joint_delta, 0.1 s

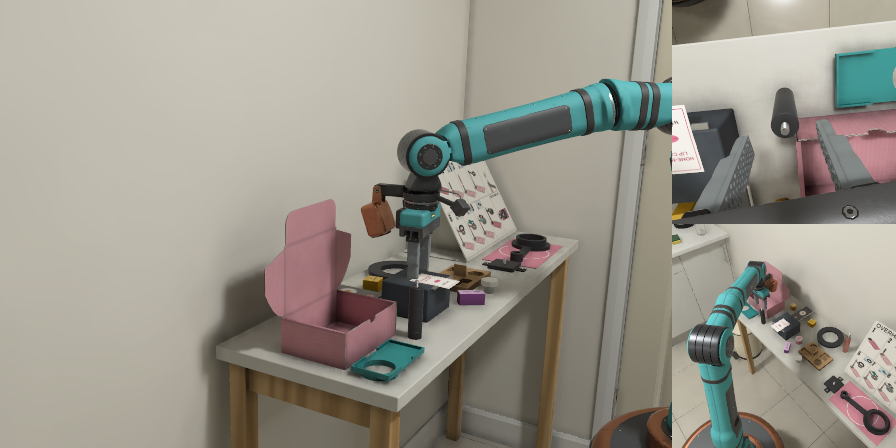R joints -64 10 94 0 76 34, 365 625 144, 0 0 -100, -50 87 0, 54. Camera -632 1549 558, 79 -57 -24, -58 -81 2

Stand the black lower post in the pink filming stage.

R500505518500477500500
